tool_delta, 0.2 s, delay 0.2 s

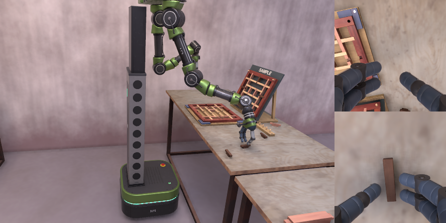R 512 645 1300, 0 100 0, -36 0 93, 22, tips 0 -20 145, 12 20 147, -12 19 146. L 272 385 2121, 13 99 6, 6 -7 100, 23, tips 0 21 145, 12 -20 147, -12 -19 146. Base. Camera 677, 2 34 94, 100 -5 0

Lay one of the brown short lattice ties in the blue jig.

R500500528500500500499t500500500i500500500m500500500 L500500500t500500500i500501500m500500500 B500500500
